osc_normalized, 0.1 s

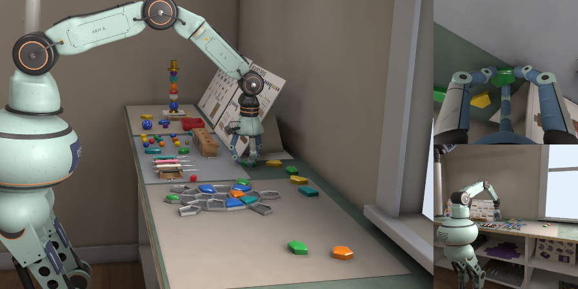R 619 3 816, -1 0 -100, -10 100 0, 32, tips 0 -26 146, 20 12 146, -19 11 146. Base. Camera 277 -1790 1362, 13 96 -26, 99 -13 2

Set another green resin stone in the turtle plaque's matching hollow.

[0.000, 0.000, 0.032, 0.000, 0.000, 0.000, 0.77, 0.000, 0.000, 0.000, 0.000, 0.000, 0.000, 0.000, 0.000, 0.000, 0.000, 0.000, 0.000]
